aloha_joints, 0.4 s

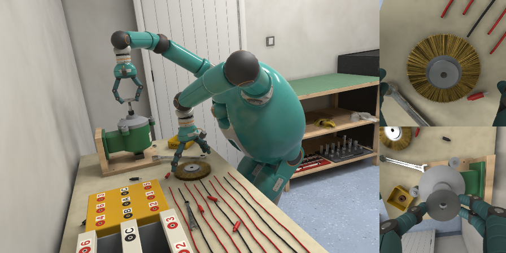R joints 154 37 -105 64 131 -91 56, 549 -2 1082, 4 1 -100, 100 -5 4, 45, tips 0 -31 145, 12 32 146, -12 31 146. L joints 135 85 -113 136 -84 67 104, 374 226 845, 0 0 -100, 86 50 0, 126, tips 0 93 134, 12 -92 135, -12 -92 135. Torso joints 379. Base. Camera 613 1166 1282, -25 -92 -29, -95 29 -12
[2.357, 1.481, -1.969, 2.375, -1.466, 1.166, 1.808, 1.00, 0.000, 0.093, 0.134, 0.012, -0.092, 0.135, -0.012, -0.092, 0.135, 2.683, 0.644, -1.831, 1.121, 2.282, -1.581, 0.977, 0.36, 0.000, -0.031, 0.145, 0.012, 0.032, 0.146, -0.012, 0.031, 0.146, 0.379, 0.000, 0.000, 0.000]

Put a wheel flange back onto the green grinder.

[2.357, 1.481, -1.969, 2.376, -1.466, 1.166, 1.808, 1.00, 0.000, 0.093, 0.134, 0.012, -0.093, 0.134, -0.012, -0.092, 0.135, 2.673, 0.649, -1.831, 1.137, 2.274, -1.565, 0.983, 0.24, 0.000, -0.015, 0.140, 0.012, 0.017, 0.143, -0.012, 0.018, 0.143, 0.379, 0.000, 0.000, 0.000]
